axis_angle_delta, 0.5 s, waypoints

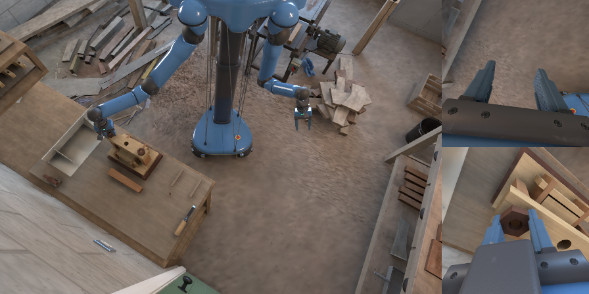R 425 -720 1060, 0 0 -100, -22 97 0, 39. L 420 421 1117, 49 24 -84, -16 -92 -35, 60. Base. Camera 1107 -162 2443, -39 6 -92, 3 100 5

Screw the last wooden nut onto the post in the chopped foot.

right position: -0.2 -0.2 0.0; rotation: -0.02 -0.01 -1.00 54.8; gripper: 2.9
left position: -0.1 0.0 0.0
base: 0.0 0.0 0.0
